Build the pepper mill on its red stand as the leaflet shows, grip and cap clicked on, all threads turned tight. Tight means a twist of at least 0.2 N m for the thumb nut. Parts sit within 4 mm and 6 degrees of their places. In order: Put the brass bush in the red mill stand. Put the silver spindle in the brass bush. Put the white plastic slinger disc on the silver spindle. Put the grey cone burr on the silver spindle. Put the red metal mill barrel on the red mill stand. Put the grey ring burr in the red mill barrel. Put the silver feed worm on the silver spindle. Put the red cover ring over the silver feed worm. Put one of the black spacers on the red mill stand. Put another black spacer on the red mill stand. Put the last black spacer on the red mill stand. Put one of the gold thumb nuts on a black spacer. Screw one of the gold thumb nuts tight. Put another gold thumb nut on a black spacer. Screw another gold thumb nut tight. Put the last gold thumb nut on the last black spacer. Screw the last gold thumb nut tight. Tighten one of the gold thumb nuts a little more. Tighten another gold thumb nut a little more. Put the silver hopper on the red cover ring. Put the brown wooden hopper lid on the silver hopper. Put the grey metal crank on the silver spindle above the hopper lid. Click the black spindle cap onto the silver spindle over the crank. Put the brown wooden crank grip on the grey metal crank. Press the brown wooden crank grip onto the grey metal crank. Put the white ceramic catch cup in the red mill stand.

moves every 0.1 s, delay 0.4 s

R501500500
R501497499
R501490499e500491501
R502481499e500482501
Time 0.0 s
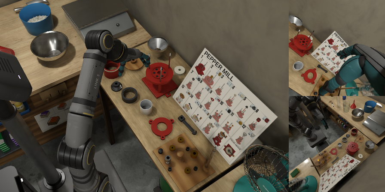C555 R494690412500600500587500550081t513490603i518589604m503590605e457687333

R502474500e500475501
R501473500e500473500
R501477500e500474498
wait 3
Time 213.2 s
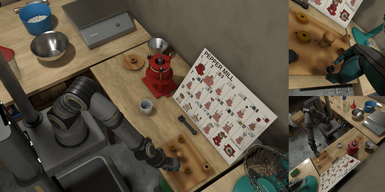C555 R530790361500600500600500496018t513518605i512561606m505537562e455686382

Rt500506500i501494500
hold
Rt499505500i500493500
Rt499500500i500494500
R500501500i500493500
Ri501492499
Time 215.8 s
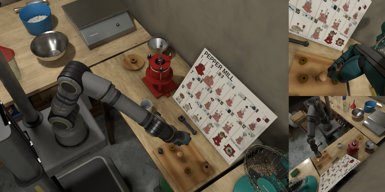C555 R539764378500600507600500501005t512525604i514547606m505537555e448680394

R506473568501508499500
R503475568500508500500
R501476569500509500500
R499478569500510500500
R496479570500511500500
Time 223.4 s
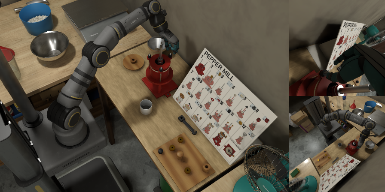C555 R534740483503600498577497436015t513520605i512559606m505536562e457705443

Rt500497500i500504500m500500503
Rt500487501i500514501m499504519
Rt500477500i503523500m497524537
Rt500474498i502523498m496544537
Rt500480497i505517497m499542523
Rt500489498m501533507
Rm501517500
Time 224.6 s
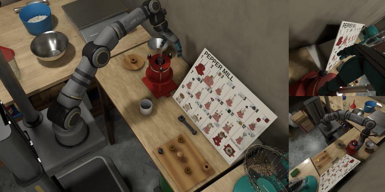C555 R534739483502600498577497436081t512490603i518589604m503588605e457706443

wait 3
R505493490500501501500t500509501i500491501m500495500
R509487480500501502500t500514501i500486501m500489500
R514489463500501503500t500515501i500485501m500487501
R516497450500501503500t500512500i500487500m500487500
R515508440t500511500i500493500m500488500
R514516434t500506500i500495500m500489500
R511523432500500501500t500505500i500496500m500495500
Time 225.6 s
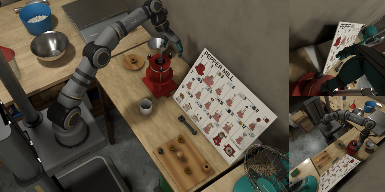C555 R535737480501600498576498435068t513500605i518578605m503582605e458705442

R509527432t500501500i500499500m501500500
R506530433501500501500t500506500i500496500m500500499
R504532434t500499500i500499500m500499500
R503534435t500504500i500496500m500497500
R502535435t500499500i500501500m500498501
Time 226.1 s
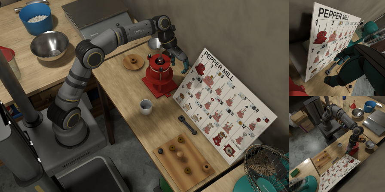C555 R541742456499600498576500435043t513512605i518567605m503567605e454693431

R501536436i500501500m500499500
R500538437
R499539438
R498540439
R497540442
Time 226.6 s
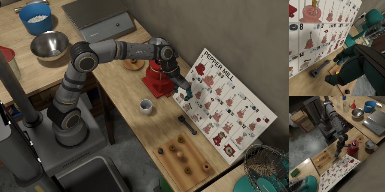C555 R543755429498600499576501435038t513514605i518565605m503566605e451686421

R496540447501499499500
R496537455
R497532465501499498500
R498522478
R499511489
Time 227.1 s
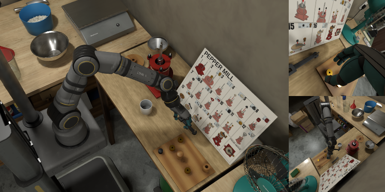C555 R543772404498600499576501435040t513513605i518566605m503565605e453685416

hold
hold
hold
hold
hold
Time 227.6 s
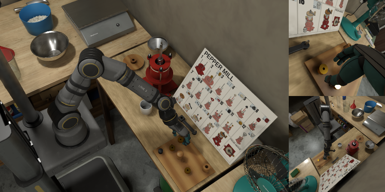C555 R542782393500600500577500436040t513513605i518566605m503565605e458688416

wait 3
R503510503
R505518506
R506523508
R505521507
R503514505
hold
R501502501
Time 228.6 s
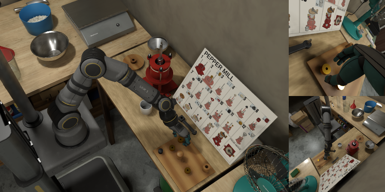C555 R542784393500600500577500436040t513513605i518566605m503565605e460689417

hold
hold
Rt500505500i500495500m500495500
hold
Rt500505500i500495500m500495500
Rt500505500i500495500m500495500
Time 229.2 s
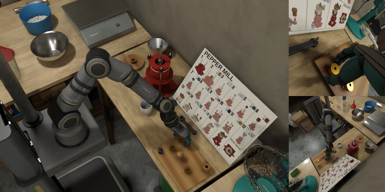C555 R544790395500600500577500436040t513513605i518566605m503565605e463692420

Rt500505500i500495500m500495500
Rt500505500i500495500m500495500
Rt500505500i500495500m500495500
Rt500505500i500495500m500495500
Rt500503499i500498500m500499500
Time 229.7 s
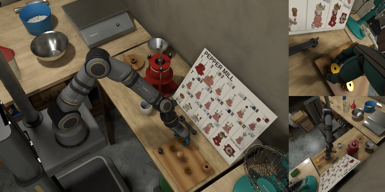C555 R544790395500600500577500436029t513518605i518560605m503559605e463692420

Rt501510497i500495498m500498499
Rt501516495i500491497m500497498
Rt501517495i500490497m500495498
R501495501t501517495i499489497m500494498
R501486501500499501500
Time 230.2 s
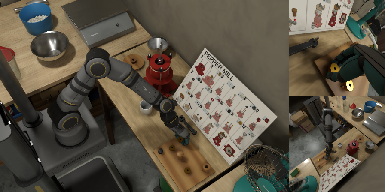C555 R544790395500600500577500436021t513521605i518555606m503554606e463692420

R500476507501497502500
R499467516501494502500
R497462528502490503500
R495458539501487503500
R493456546501485502500
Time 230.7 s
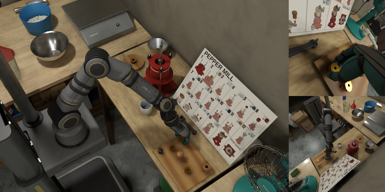C555 R544788396499600500577500436018t512524604i517555606m503554605e462692419

R490455550501485502500
R488456553501484501500
R487457554501484501500
R485458555500484501500
R484458554500485501500
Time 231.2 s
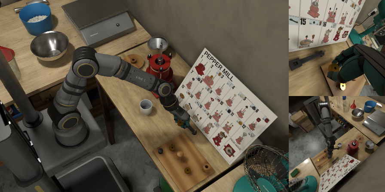C555 R542772409496600501586504449018t512524604i517555606m503554605e454685414

R482459555500485500500
R481460555500485500500
R480461555500485499500
R479463555500486499500
R478468553500487499500
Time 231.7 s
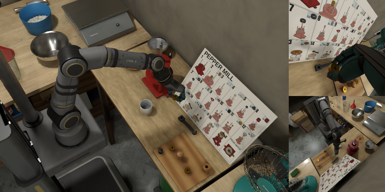C555 R536754431495600500595505469018t512524604i517555606m503554605e444680411

R478474549501488498500
R482486540501491498500
R487502527501494498500
R493510515500497498500
R497510506
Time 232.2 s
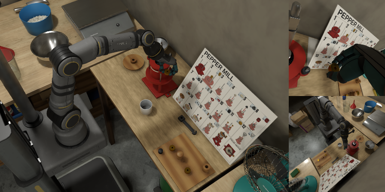C555 R527739454497600499599503489018t512524604i517555606m503554605e439679410

hold
hold
hold
R501500500
R501500500501500500500
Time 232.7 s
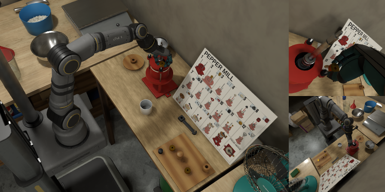C555 R522740463500600499600500496018t512524604i517555606m503554605e437679411

R500501500501500499500
R499502500501500498500
R498504500
R499506500500500498500
R500507500
R501507499
R501507499
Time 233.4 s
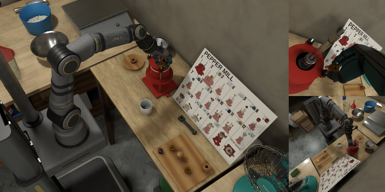C555 R522740463501600500600499496018t512524604i517555606m503554605e437678411

R501506499
hold
hold
hold
Rt501516495i500488496m501495498
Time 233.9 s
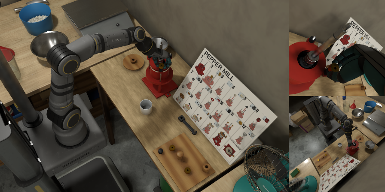C555 R522743463502600500600498496018t512524604i517554606m503554605e437678411

hold
hold
R501502500
R501504500500501500500
R501504500500508500500
R501502500500515500500
